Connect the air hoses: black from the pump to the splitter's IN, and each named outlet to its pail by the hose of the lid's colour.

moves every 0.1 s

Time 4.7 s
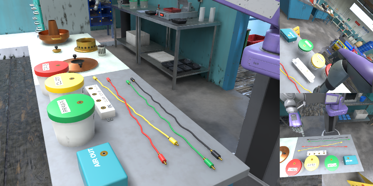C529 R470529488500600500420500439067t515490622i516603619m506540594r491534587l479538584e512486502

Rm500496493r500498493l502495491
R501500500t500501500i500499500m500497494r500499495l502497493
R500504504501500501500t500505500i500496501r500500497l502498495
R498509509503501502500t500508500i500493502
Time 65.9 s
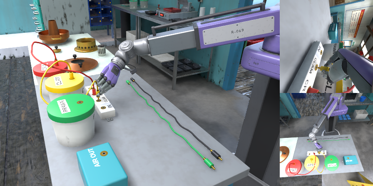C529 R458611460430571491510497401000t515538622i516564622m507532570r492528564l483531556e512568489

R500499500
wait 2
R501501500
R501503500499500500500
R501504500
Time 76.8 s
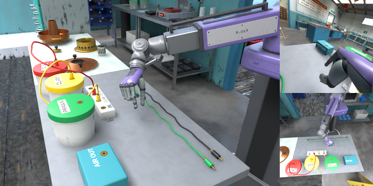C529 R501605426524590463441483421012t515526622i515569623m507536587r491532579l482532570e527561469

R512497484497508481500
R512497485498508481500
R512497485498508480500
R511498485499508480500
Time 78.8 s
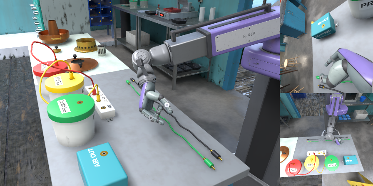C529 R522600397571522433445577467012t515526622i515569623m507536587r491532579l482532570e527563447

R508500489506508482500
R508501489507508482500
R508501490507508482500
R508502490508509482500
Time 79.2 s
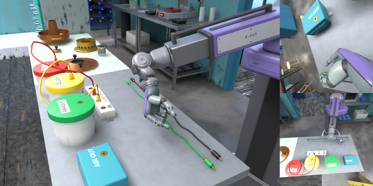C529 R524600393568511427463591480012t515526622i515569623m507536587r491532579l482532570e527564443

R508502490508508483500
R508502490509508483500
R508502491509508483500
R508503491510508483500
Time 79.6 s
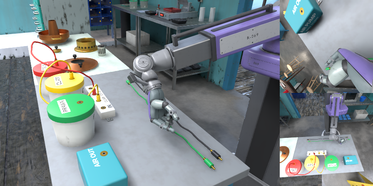C529 R527601389561505421484598494012t515526622i515569623m507536587r491532579l482532570e528565439

R508503491510508483500
R508504492510508483500
R508504493510508484500
R508504493511508484500
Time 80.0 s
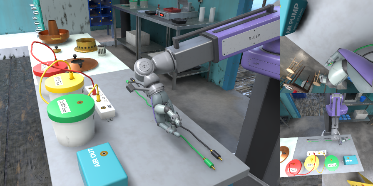C529 R530602385554503416504600506012t515526622i515569623m507536587r491532579l482532570e528566435

R509504492512508484500
R509505493512508485500
R510505493512507485500
R510505494512507485500
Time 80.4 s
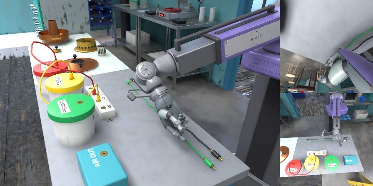C529 R533604382544507411528593522012t515526622i515569623m507536587r491532579l482532570e529567430

R510505494513507485500
R509506495513508486500
R509506495514508486500
R510506495514507486500
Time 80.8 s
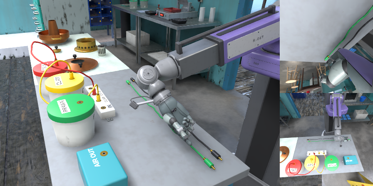C529 R536607379537516408549581533012t515526622i515569623m507536587r491532579l482532570e530568426

R511505496514507486500
R511505496514507487500
R511505497515507487500
R511506497515507488500
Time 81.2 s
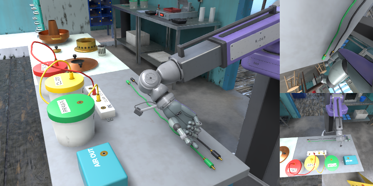C529 R540610377532527409566563542012t515526622i515569623m507536587r491532579l482532570e531569421

R511506498515507488500
R511506498516507488500
R511505498515506489500
R508503499510504492500
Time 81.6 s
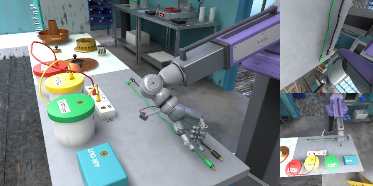C529 R544613376529541414578542546012t515526622i515569623m507536587r491532579l482532570e532570417

hold
R500500501
hold
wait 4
R500500502
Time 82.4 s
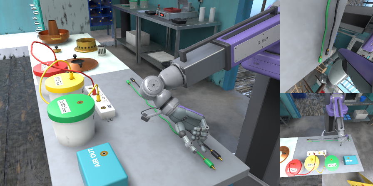C529 R545614376529543415580538546012t515526622i515569623m507536587r491532579l482532570e532571416

hold
hold
hold
R505501500507503496500
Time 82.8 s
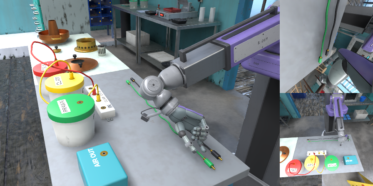C529 R545614377529543415580538546012t515526622i515569623m507536587r491532579l482532570e532571416

R510504499513505492500
R513506499517506490500
R513506500517506489500
R512506500517506490500
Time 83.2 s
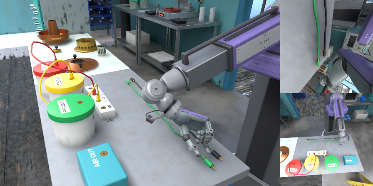C529 R549616377529556422587519546012t515526622i515569623m507536587r491532579l482532570e533572412

R512507500516506490500
R511507500513504493500
R508506500509502495500
hold
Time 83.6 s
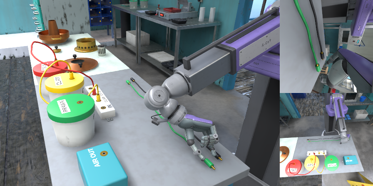C529 R553620377531566432591502542012t515526622i515569623m507536587r491532579l482532570e535575409

R502501501
hold
R500500501500500500500
hold
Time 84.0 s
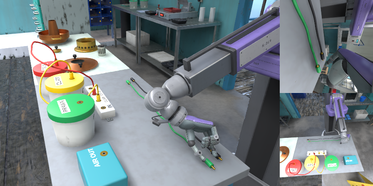C529 R554620377531567432591501542012t515526622i515569623m507536587r491532579l482532570e535576408

R500502501
R502505501
R502510502
R502513502
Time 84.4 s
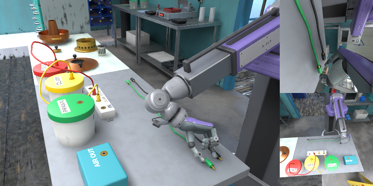C529 R554622377531567433591500542012t515526622i515569623m507536587r491532579l482532570e535577408

R501513501t500503500i500501500
R501510501500500500500t500505500i500499500
R501507501
Rt500504500
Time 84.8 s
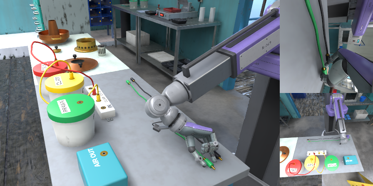C529 R554626377531567432591500542009t513529622i515568623m507536587r491532579l482532570e535581409

Rt502505500
R500501500t502505500i500499500
Rt502505500
Rt502506500
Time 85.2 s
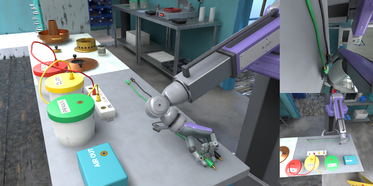C529 R554626377531567432591500542005t513532622i515568623m507536587r491532579l482532570e535581409

Ri500498500
Rt502505500
Rt502506500i500497500
Ri501496500
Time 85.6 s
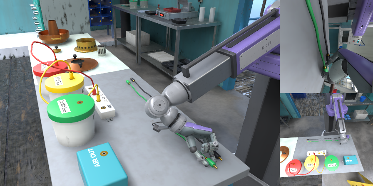C529 R554626377532567432591500542001t512536623i515568623m507536587r491532579l482532570e535581409

Rt503506499
Rt503507499i501494499
hold
Rt503508497i501493499
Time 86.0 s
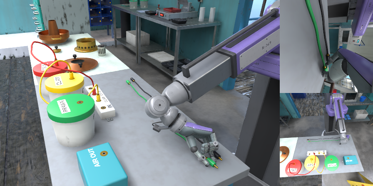C529 R554626377532567432591500542000t512538623i515566623m507537587r491532579l482532570e535581409

Rt505520490i503481495m500498496r500499496l500500498
Rt507531482i506469489l501499496
Rt507533481i507465487m500498496r500499496
Rt506531482m500498496r500499496l502499496
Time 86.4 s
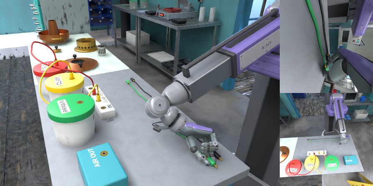C529 R554626377532567433591500542000t513541621i515565623m506537585r491531576l483531567e535581409

Rm500498496r500499496l501500496
Rm500498496r500499496l501500496
Rm500498496r500499496l501499496
Rm500498496r500499496l501500496
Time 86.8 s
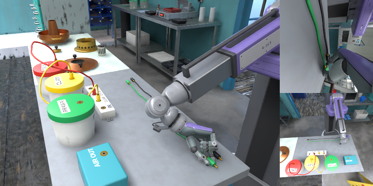C529 R555626377532567433591500542000t513540622i515565623m506536581r492529571l484530561e535581408

hold
Rm500499496r500499496
Ri506466486m500499496r500499496l500500498
R497499500501499501500
R492495499502498504500m500499496r500500496
R483490498504496508500
